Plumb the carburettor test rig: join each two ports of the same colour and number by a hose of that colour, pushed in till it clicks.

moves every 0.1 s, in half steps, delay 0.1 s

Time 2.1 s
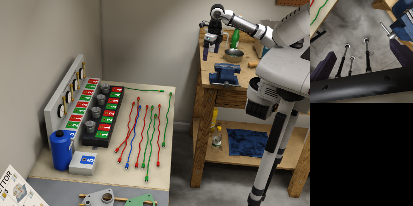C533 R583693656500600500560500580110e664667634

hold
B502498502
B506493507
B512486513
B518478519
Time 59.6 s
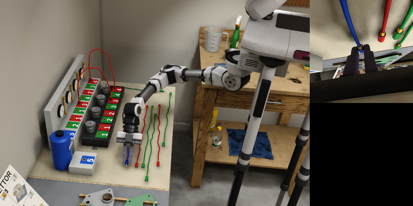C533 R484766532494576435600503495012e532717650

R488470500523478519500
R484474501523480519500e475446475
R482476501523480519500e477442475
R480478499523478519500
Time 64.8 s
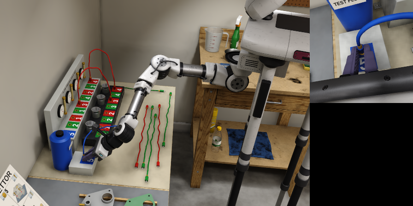C533 R439759529426567507509499600012e516682600

R500494500500500502514
hold
hold
hold
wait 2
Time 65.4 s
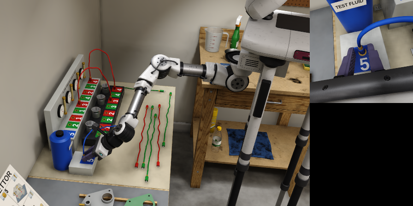C533 R439758529426567507509499600026e516681600

hold
hold
hold
R520484499500500500503
R538466499502498498500
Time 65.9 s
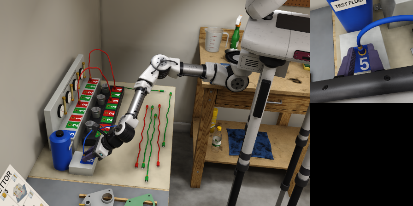C533 R439758529426567507509499600026e516680601

R556450498508492488500e509448518
R564446504511486478500e513436524
R559452522515482471500
R550468544517480469500
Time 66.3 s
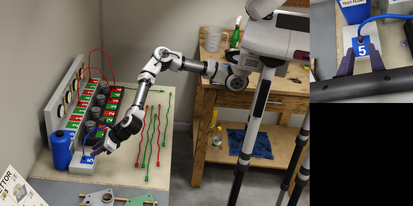C533 R451747529433574506501493600029e519668607

R538480561515480469500e509488570
R531486567515480469500e509500572
R527490571517480469500
R525494573517478469500
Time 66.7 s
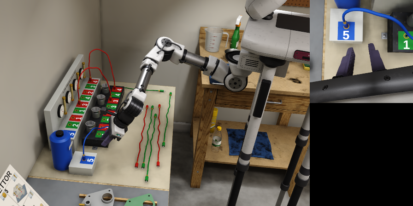C533 R459743542450587506483483597029e521666621

R523498575515480469500
R521500575515480469500e514494544
R519502573517480469500e513492536
R519502575517480471500e511498532
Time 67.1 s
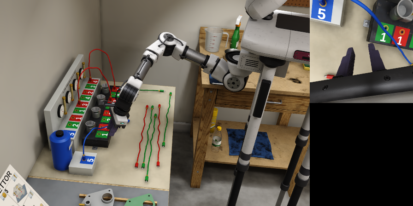C533 R464742556467594510466479592029e524665629

R519504575515480471500e509504530
R517506575515480469500e507506526
R515508573517480469500e505506518
R515510573517480471500e505506516
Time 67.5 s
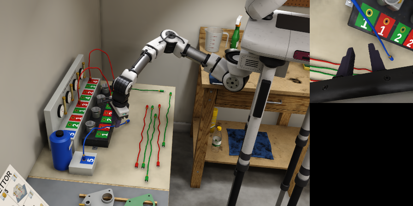C533 R468743573487598517448479583029e526665636

R515512573517480471500e503510514
R515516575517480471500e500514512
R515518573515480469500e500514510
R515522571515480469500e498516506
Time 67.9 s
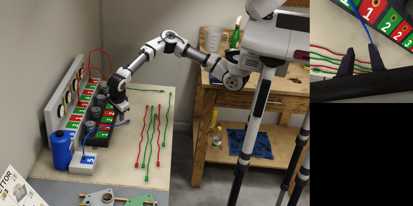C533 R472746591507595529430484569029e527668639

R515526569517480471500e496518502
R517532565517480471500e494510492
R514542555515482473500e489516486
R512548544513484475500e487528486
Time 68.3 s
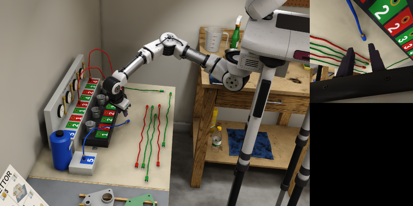C533 R476751604521589540419493558029e526670639

R511548530509488484500e490530492
R509540518506494492500e494522496
R506522508
hold
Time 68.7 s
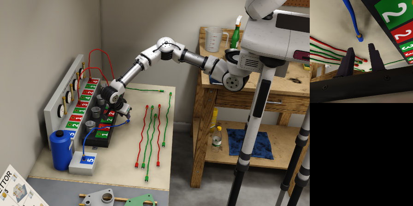C533 R478762611529583549414500550029e524677638

hold
hold
R502520508502500498497
R507536514506500498500
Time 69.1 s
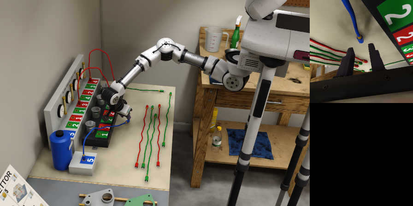C533 R479763612529582549414500550029e524677638

R507538514
R504528512
R504520508
R504514504
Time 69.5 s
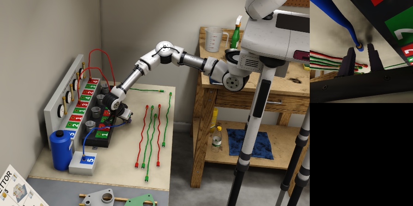C533 R480770614529581551414500550026e523681638

hold
hold
R500498500500500500474
hold
hold
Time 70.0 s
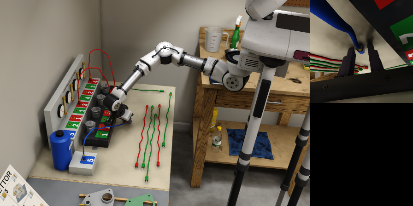C533 R480771615529581551414500550026e523682639

hold
hold
hold
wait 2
R498478496496500502500e504480504
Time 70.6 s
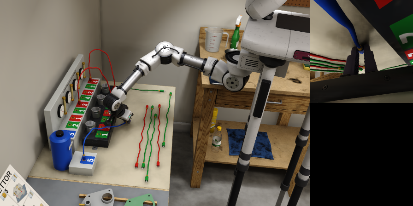C533 R480771615529581551414500550012e523682639

R494452490490502504500e510464512
R493430480482506509500e519458525
R493422472474510513500e527454537
R491420462471512515500e529454535
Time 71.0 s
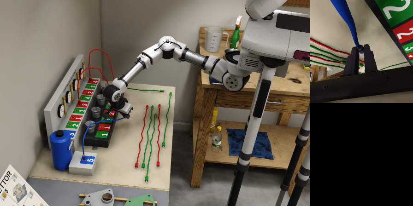C533 R479760611526587542415500553012e526676641

R486424453471514517500e525464527
R478430447471514517500e519474519
R470434445471514517500e515478513
R462440445473514519500e510486508
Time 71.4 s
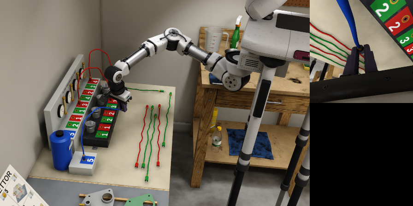C533 R474742600516597516421502562012e532666648

R454446446473514521500e506492504
R446450446473514521500e502496500
R442454448475514523500e496498494
R436460450477514523500e494502490
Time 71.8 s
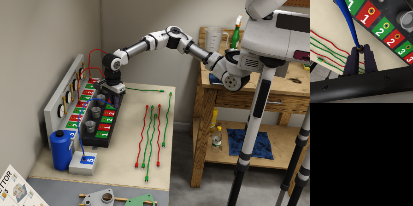C533 R462730588500600496428503570012e532665648

R430464453477514525500e492504488
R426472453477516525500e490510488
R424478455477514525500e487516486
R420488457479514527500e485520485
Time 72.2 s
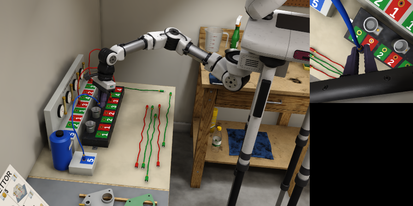C533 R447724578481596481436503577012e529667644

R418498459479514529500e483526485
R420514459479514529500e485528487
R424530461481514529500
R430548463481512531500
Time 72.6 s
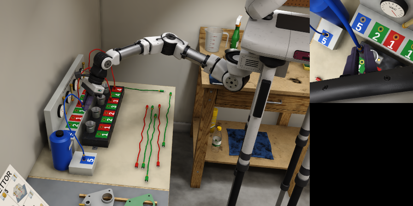C533 R429726570459587471444502583012e526673641

R437562466483512531500
R443568468487510527500
R449564468491506520500e483542471
R461552475494504512500
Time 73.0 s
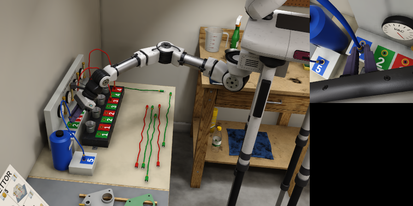C533 R418738564443575466449500586012e523681638

R473538483
R486522493500500500500
hold
hold
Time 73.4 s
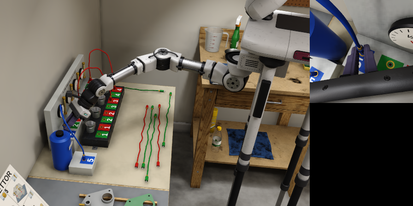C533 R413744561440573466450500587012e520688633

hold
hold
R500508500
R502516498500500502500
R502520498
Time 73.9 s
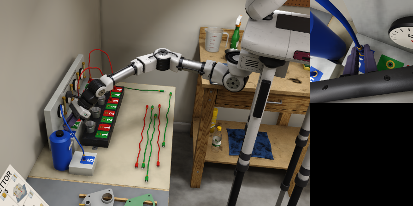C533 R413746560440572466450500587012e520688633

R500522500
R498530500500500498500
R498542500502500496500
R496548500e493516486
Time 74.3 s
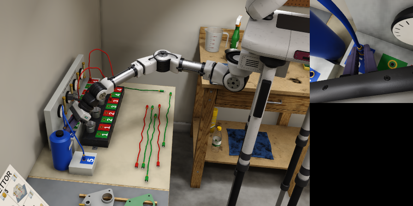C533 R413748560439571465450500587012e520691633

R496554500504500494500
R496556500
R498542500
R500520502504500494500
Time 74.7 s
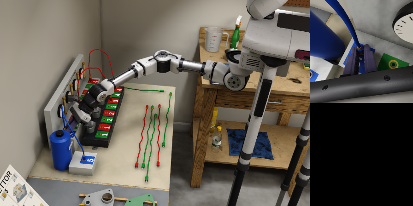C533 R413750560439571465450499586012e520691632

R502500502502500496500
R502494502
hold
hold
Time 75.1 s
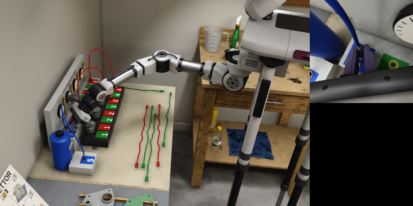C533 R413750560440572465450500586012e520691633

hold
R502494502500500500514
hold
R502492502
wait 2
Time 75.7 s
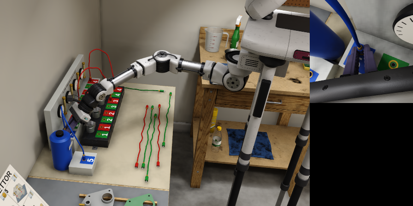C533 R413749560440572465450500586023e520690633

hold
hold
hold
hold
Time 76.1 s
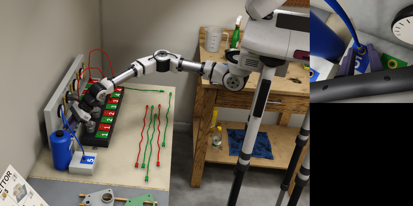C533 R413749560440572465450500586026e520690633

R514484509500500500503
R531464519e515464537
R545444528e524448551
R555434532502500498500e532444557
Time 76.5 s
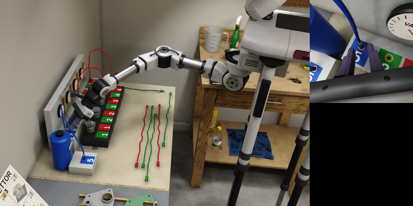C533 R419742564440572465450500586029e524683640

R559432534510494494500e532436545
R559432534520488487500e529436529
R559430534525486483500
R561430534527484483500
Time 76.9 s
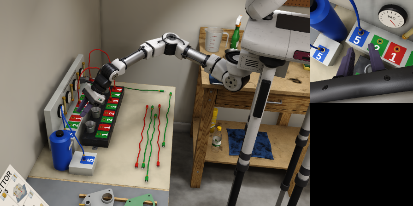C533 R431727571448580471444493583029e530670647

R561430534527482483500
R562432538527484481500e516468509
R566448543527484481500e513494518
R570470551527484481500e517496523
